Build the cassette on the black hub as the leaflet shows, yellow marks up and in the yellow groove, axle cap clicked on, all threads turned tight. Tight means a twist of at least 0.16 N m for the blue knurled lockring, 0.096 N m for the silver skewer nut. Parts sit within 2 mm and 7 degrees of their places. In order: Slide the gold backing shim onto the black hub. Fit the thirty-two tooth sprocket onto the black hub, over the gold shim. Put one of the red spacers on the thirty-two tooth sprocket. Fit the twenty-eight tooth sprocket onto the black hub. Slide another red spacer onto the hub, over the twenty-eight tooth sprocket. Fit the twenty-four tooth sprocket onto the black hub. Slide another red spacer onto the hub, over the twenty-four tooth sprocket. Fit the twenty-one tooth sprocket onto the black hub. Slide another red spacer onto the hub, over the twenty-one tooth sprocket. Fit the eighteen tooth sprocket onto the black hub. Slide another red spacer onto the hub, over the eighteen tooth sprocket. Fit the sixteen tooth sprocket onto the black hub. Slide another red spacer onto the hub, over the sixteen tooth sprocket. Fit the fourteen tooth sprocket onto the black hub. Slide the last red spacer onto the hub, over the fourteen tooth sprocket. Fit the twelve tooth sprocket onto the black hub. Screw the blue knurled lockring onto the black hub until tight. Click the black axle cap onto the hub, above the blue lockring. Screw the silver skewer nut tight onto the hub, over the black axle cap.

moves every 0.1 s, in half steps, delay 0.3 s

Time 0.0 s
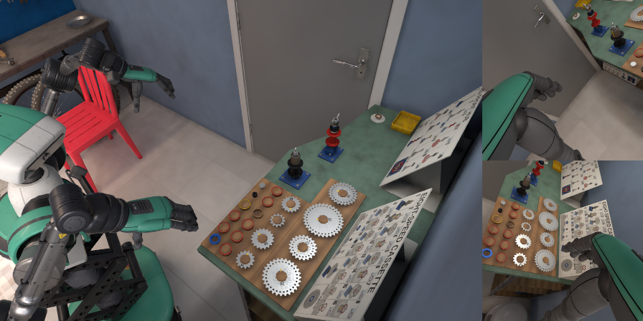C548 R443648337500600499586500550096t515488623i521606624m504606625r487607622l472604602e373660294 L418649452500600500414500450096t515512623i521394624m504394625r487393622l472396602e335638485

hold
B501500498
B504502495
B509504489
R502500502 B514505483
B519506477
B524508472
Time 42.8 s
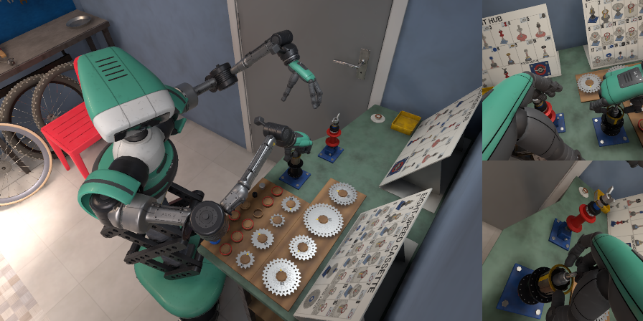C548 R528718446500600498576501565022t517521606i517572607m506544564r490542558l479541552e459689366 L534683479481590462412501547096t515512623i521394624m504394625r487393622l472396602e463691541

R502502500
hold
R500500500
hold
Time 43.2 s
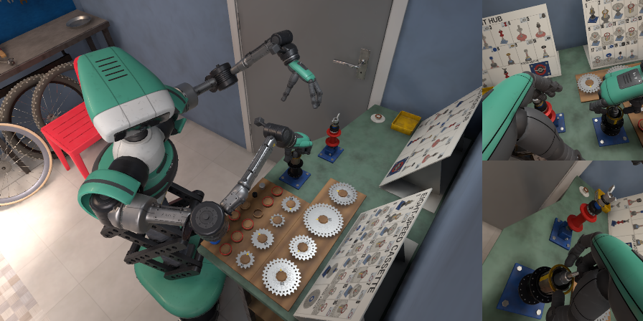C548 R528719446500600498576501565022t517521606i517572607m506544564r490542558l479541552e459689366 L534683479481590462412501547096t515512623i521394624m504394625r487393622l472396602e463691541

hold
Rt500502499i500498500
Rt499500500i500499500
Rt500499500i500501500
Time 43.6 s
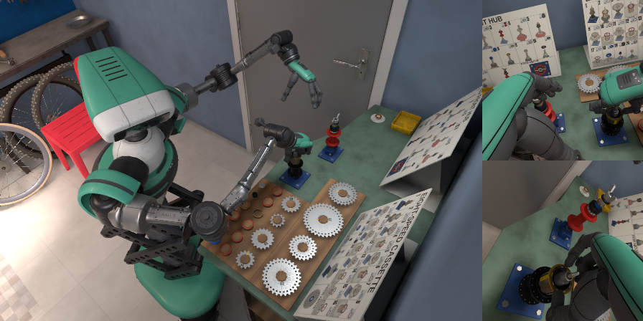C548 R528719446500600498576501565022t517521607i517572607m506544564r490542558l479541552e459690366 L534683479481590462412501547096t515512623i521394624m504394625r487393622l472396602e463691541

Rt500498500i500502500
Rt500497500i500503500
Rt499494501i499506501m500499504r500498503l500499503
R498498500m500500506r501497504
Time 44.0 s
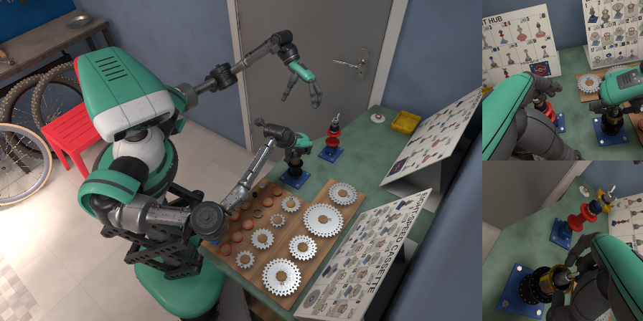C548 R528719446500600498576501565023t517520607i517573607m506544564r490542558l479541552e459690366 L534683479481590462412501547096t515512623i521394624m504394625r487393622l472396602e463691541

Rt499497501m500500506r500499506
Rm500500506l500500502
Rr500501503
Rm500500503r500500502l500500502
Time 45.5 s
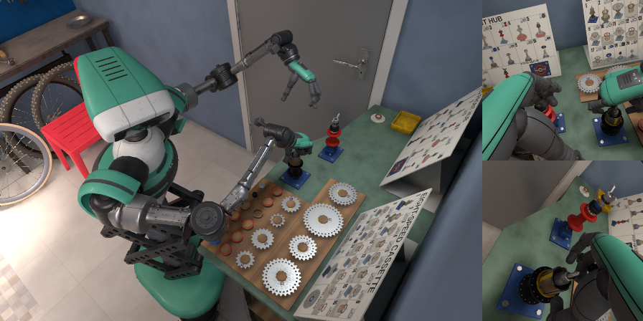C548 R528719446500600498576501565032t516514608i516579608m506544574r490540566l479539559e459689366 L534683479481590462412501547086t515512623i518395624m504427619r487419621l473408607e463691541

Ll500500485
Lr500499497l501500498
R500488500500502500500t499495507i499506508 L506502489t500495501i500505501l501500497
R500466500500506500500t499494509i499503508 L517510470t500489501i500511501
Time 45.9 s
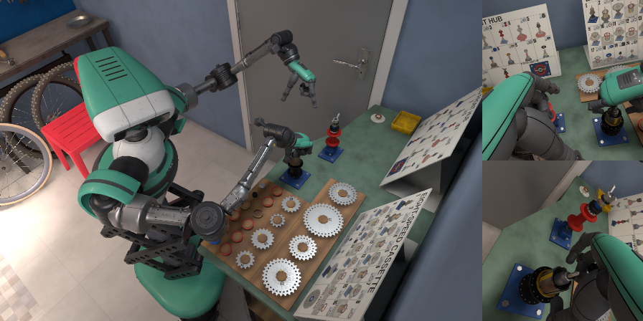C548 R528719446500600498576501565032t516514608i516579608m506544574r490540566l479539559e459689366 L534683479481590462412501547071t515512623i516395624m506456576r490460569l478461565e463691541

R501440492500510500500i499503507 L529518448500502500500t500488501i500511501
R505422481500512500500i500502503 L541526428500504500500t500489500i500512496
R516428456500516500500e496458487 L549528413t500490494i500506498
R526454427502516500500 L552530407500504500500t500494496i500506493
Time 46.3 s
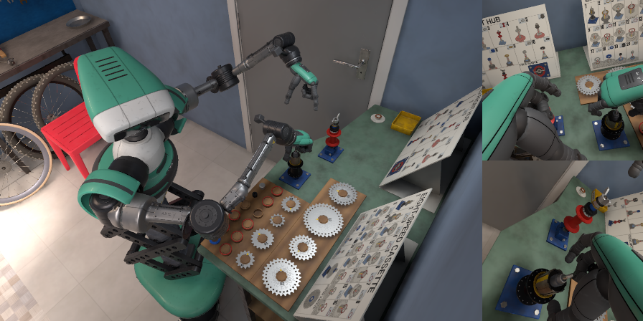C548 R528715446500600498578501563039t515509615i515583616m506544574r490540566l479539559e459688367 L536684475480590462412501548059t515504624i516403625m506457575r490460566l479461560e465692539

R532486404502516500500 L552532405t500496496i499502499
R533510398500516500500 L554532406500502498500t500494503i500509498m500500498r500500499l500500499
R533526402500516500500 L554534408500502498500t500500499i500501498m500499500r501500500l499500500
R532540408500516500500 L552538409500504498500t500497498i500502500l500500499
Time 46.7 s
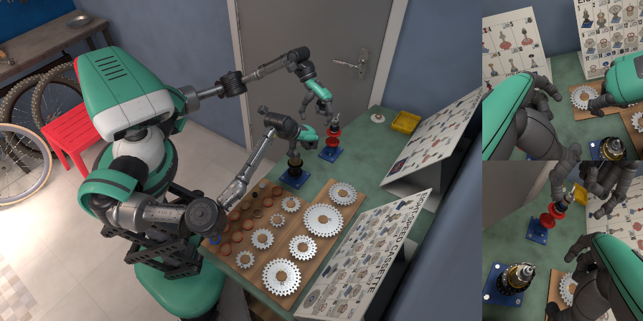C548 R532703435500600499584500554041t515509617i515585618m506544574r490540566l479539559e459681364 L546690458478590463414500551042t515493620i516414620m506457575r490459566l479461560e474692527

R531552412500516500500 L549546415498504498500t500492496i500505500m500500498r500500498l500500498
R531558414500516500500e482522462 L543556424498504498500t500487497i501511500m500500497r500500497l501499497
R528564419500516500500 L537568437500504498500t500491498i501509499m500500497
R522568429500516500500 L529576450t500497499i500503499m500500497r500500497l501499498
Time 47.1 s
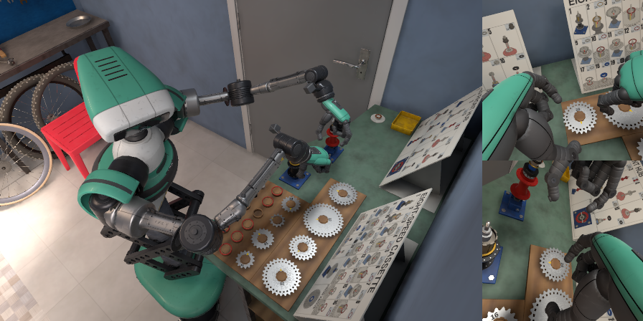C548 R538709415500600500590500544041t515508617i515585618m506544574r490540566l479539559e455685354 L557698438477591464415500553038t516490620i515417620m506456574r491460566l478461559e481691510

R517576444500516500500 L520582465500502498500t500501500i500499500m500500497r500500497l501499498
R513578462500514500500 L514586478t500503500i500498500m500500497l500500498
R508572477500510500500 L510576489498502500500t500505497i500497495m500500505r500500502l500500502
R504556490500508500500 L505560495t500502489i500498488l499501502
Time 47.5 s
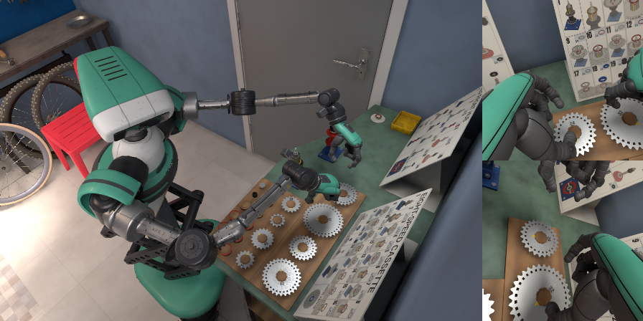C548 R543723399500600500594500533041t515508617i515585618m506544574r490540566l479539559e452690347 L564712426477591465417500556023t515479617i516426619m506456570r490460562l479460556e483692495

R501534496 L500536500t500507496i499493495m500500505
R498514500 L498516500t500508503i499490504r500500502l500500502
Lt498508507i500494507
Li500496505r500500502
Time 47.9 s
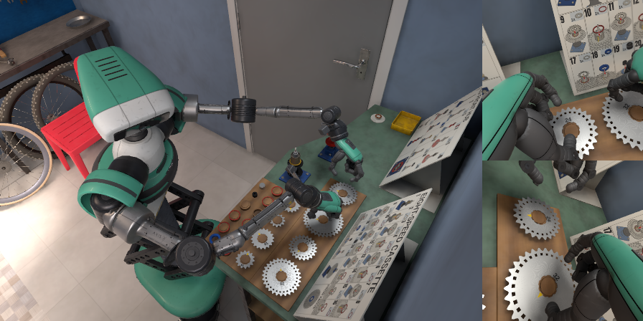C548 R545736395499600500596501526041t515508617i515585618m506544574r490540566l479539559e450697345 L565727424476590465418500557027t516483611i516424611m506456574r491460563l478460557e483697491

Ll500500501
R500506500500500498500 Lt501500500
R500520500
R498528500500500498500e495508493 Ll501501501
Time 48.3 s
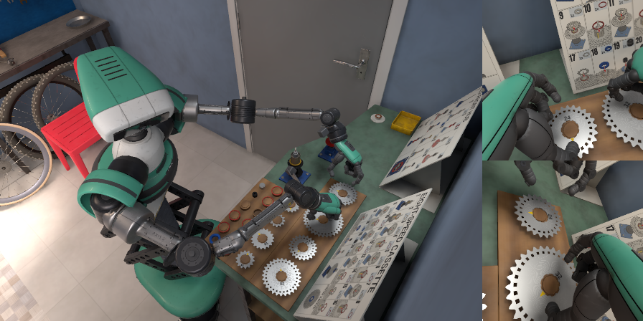C548 R545737395500600500596500526041t515508617i515585618m506544574r490540566l479539559e450698345 L565728424476591465418501557041t514492617i515415618m506456574r491460565l478460558e482699491

R498524500501500496500 Le501496504
R498516500
R498512502
R498510502
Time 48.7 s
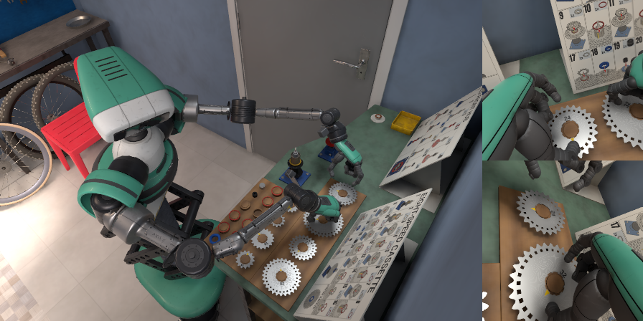C548 R545741395501600500596499526041t515508617i515585618m506544574r490540566l479539559e449699345 L565728424476591465418501557041t515491617i515414618m506456574r491460565l479461559e482699491

hold
hold
R500506500i500499500
Rt502499501
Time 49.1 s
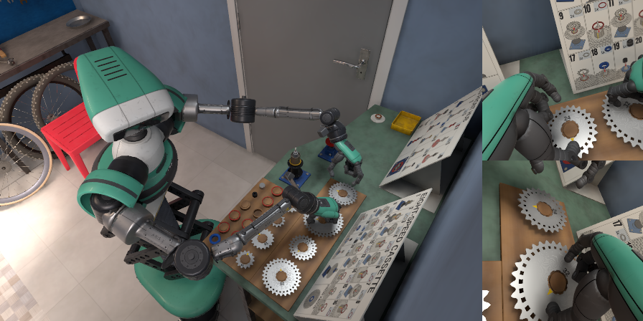C548 R545743395502600501596498526041t514509616i515586618m506544574r490540566l479539559e448700344 L565728424477591465418501557041t515491617i515414618m506456574r491460566l479461560e483698492

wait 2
R498506500502532500500
R498506502502566502500
R500506502502582500500
R502506502502582500500
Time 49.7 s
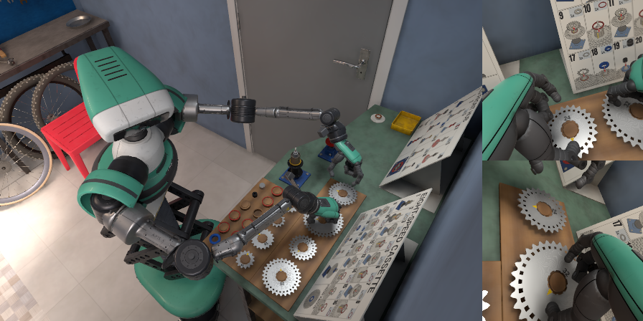C548 R545743395502600500596498526041t515509617i515585618m506544574r490540566l479539559e449700344 L565728424477591465418501557041t515491617i515414618m506456574r491460566l479461560e483698492

R500504502502582500500e526494551
R500504502500578500500
R500500502498550500500
R500494500498520500500
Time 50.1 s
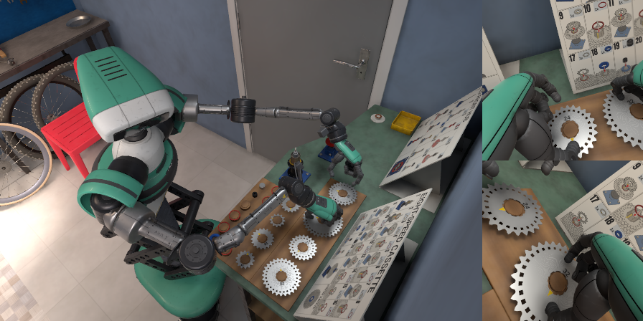C548 R545743395502600502597499476041t515508617i515585618m506544574r490540566l479539559e451700349 L565728424477591465418501557041t515491617i515414618m506456574r491460566l479461560e483698492

R500484498
R500476500
R500482502500500500500t499500500
hold
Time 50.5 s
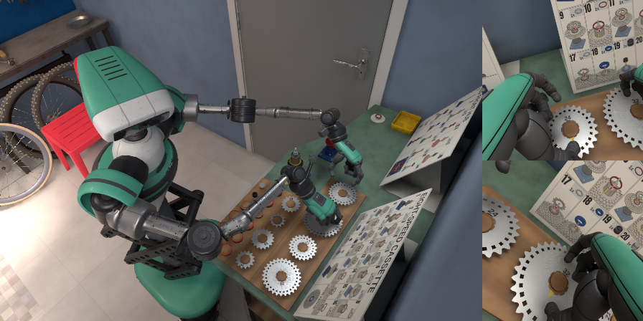C548 R545743395502600501582499443041t516508617i515585618m506544574r490540566l479539559e455699357 L565728424477590464418501557041t515491617i515414618m506456574r491460566l479461560e483698492

hold
hold
R490498488507500495500 L490510488502500498500
R482498475514500490500 L480520474
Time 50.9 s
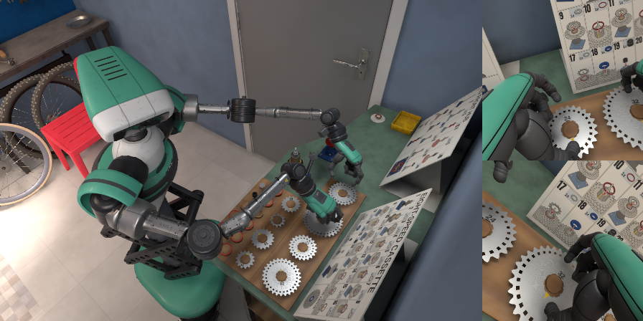C548 R545740395502600501582499443041t515508617i515585618m506544574r490540566l479539559e455698357 L565728424477591465418501557041t515491617i515414618m506456574r491460566l479461560e483698492

R474500459523500486500 L472528463502500498500
R469500452529500483500 L471528457502500498500
R466500450532500481500e434522410 L469532456502500498500
R465500454529500483500 L470530459
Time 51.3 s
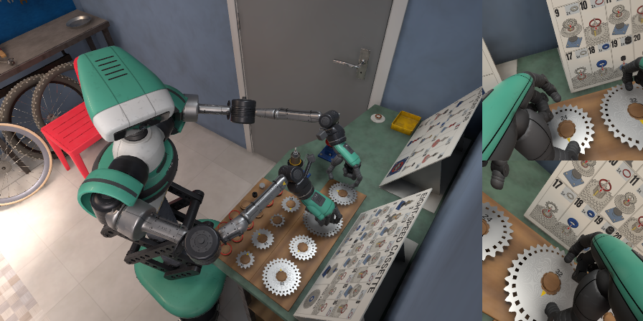C548 R543740393505600505582499443041t515508617i515585618m506544574r490540566l479539559e453699352 L564730422477591465418501557041t515491617i515414618m506456574r491460566l479461560e482700492

R473500465523500486500 L475524467502500498500
R482500477516500490500 L482518475
R492500488509500495500 L490510486
R497500495
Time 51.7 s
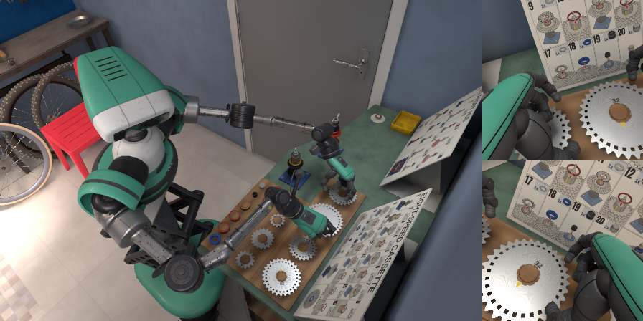C548 R538739385517596523582499443041t515508617i515585618m506544574r490540566l479539559e440704335 L558736414478592467418501557041t515491617i515414618m506456574r491460566l479461560e481705492

hold
hold
hold
hold
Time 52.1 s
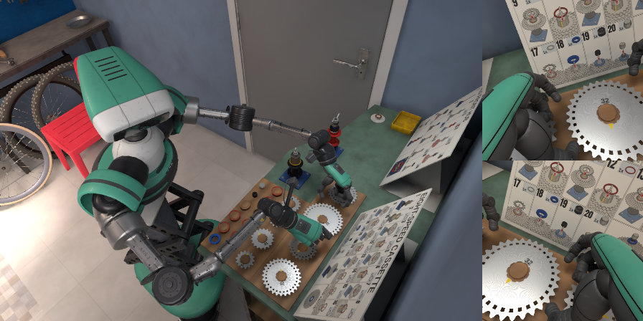C548 R535739381523592532582499442041t515508617i515585618m506544574r490540566l479539559e435705330 L555739409479592468418501557041t515491617i515414618m506456574r491460566l479461560e480707492

R500514498500498500500 L497514504498498500500
R502528498 L495530505498496498500
R502532498500498500500 L495534505498496498500
R502524500 L496526501498496498500
R500518500498498498500 L496520499
R501512504 L496514497
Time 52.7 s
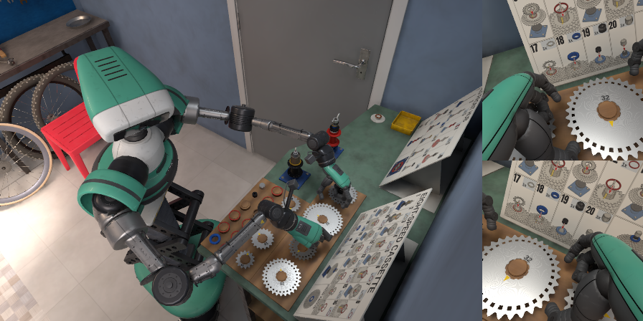C548 R535742381523592532582500443041t515508617i515585618m506544574r490540566l479539559e434707330 L555742410480592467417502555041t515491617i515414618m506456574r491460566l479461560e480709493

R503504507 L495508495
R505506509t500501500 L495504493
R505506507
Rt502500500
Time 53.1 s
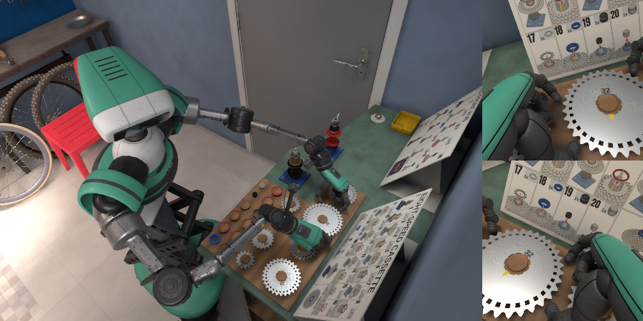C548 R536746381523592532583498444041t515508617i515585618m506544574r490540566l479539559e434708330 L554746410481592466416503554041t515491617i515414618m506456574r491460566l479461560e479712494

Lt500501500
hold
Rt503500500
R503504505500504500500 L500502500498502498500t500501501
